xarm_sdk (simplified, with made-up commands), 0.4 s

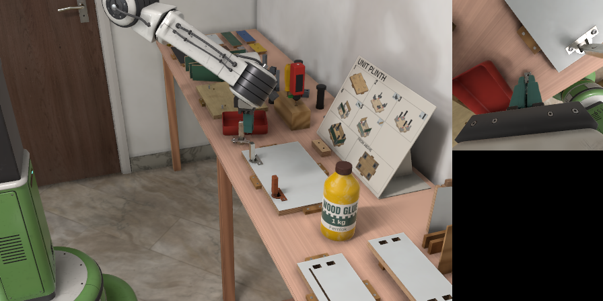R 681 125 47, 0 0 -100, -50 -86 0, 8. Camera 204 -1327 864, 23 83 -51, 96 -28 -3
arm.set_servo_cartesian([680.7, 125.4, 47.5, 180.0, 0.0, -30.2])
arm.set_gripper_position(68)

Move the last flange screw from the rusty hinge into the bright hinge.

arm.set_servo_cartesian([681.0, 125.4, 20.2, 180.0, 0.0, -30.2])
arm.set_gripper_position(0)
